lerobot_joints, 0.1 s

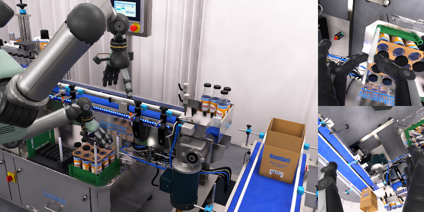R joints -30 146 61 109 -84 48 66, 446 -192 729, 0 1 -100, 0 100 1, 126, tips 0 -75 145, 23 74 147, 0 74 147, -23 74 147. L joints 2 0 -7 110 6 -101 -52, 502 185 282, 19 -4 -98, -58 80 -14, 7, tips 0 13 144, 23 -77 145, 0 -11 146, -23 -78 145. Torso joints 813. Base. Camera -91 -1161 1146, 55 73 -40, 81 -59 4
{"right_j1.pos": -29.5, "right_j2.pos": 146.5, "right_j3.pos": 61.2, "right_j4.pos": 109.4, "right_j5.pos": -83.7, "right_j6.pos": 48.1, "right_j7.pos": 65.7, "right_grip.pos": 100, "right_thumb_x.pos": 0.0, "right_thumb_y.pos": -75.3, "right_thumb_z.pos": 145.1, "right_index_x.pos": 23.0, "right_index_y.pos": 73.6, "right_index_z.pos": 146.7, "right_middle_x.pos": 0.0, "right_middle_y.pos": 73.6, "right_middle_z.pos": 146.7, "right_ring_x.pos": -23.0, "right_ring_y.pos": 73.6, "right_ring_z.pos": 146.7, "left_j1.pos": 2.1, "left_j2.pos": 0.1, "left_j3.pos": -7.5, "left_j4.pos": 109.9, "left_j5.pos": 5.6, "left_j6.pos": -101.0, "left_j7.pos": -51.5, "left_grip.pos": 5, "left_thumb_x.pos": 0.0, "left_thumb_y.pos": 13.3, "left_thumb_z.pos": 143.7, "left_index_x.pos": 23.0, "left_index_y.pos": -77.4, "left_index_z.pos": 145.1, "left_middle_x.pos": 0.0, "left_middle_y.pos": -11.3, "left_middle_z.pos": 145.7, "left_ring_x.pos": -23.0, "left_ring_y.pos": -78.0, "left_ring_z.pos": 145.3, "t1.pos": 813.1, "forward.pos": 0.0, "left.pos": 0.0, "turn_left.pos": 0.0}

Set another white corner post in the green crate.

{"right_j1.pos": -29.5, "right_j2.pos": 146.4, "right_j3.pos": 61.3, "right_j4.pos": 109.5, "right_j5.pos": -83.7, "right_j6.pos": 48.1, "right_j7.pos": 65.8, "right_grip.pos": 100, "right_thumb_x.pos": 0.0, "right_thumb_y.pos": -75.3, "right_thumb_z.pos": 145.1, "right_index_x.pos": 23.0, "right_index_y.pos": 73.6, "right_index_z.pos": 146.8, "right_middle_x.pos": 0.0, "right_middle_y.pos": 73.6, "right_middle_z.pos": 146.8, "right_ring_x.pos": -23.0, "right_ring_y.pos": 73.6, "right_ring_z.pos": 146.8, "left_j1.pos": 4.3, "left_j2.pos": -0.8, "left_j3.pos": -7.2, "left_j4.pos": 107.3, "left_j5.pos": 5.4, "left_j6.pos": -100.3, "left_j7.pos": -51.9, "left_grip.pos": 0, "left_thumb_x.pos": 0.0, "left_thumb_y.pos": -7.6, "left_thumb_z.pos": 132.9, "left_index_x.pos": 23.0, "left_index_y.pos": -77.4, "left_index_z.pos": 145.0, "left_middle_x.pos": 0.0, "left_middle_y.pos": 21.6, "left_middle_z.pos": 126.6, "left_ring_x.pos": -23.0, "left_ring_y.pos": -77.9, "left_ring_z.pos": 145.3, "t1.pos": 813.1, "forward.pos": -0.1, "left.pos": 0.1, "turn_left.pos": 0.0}
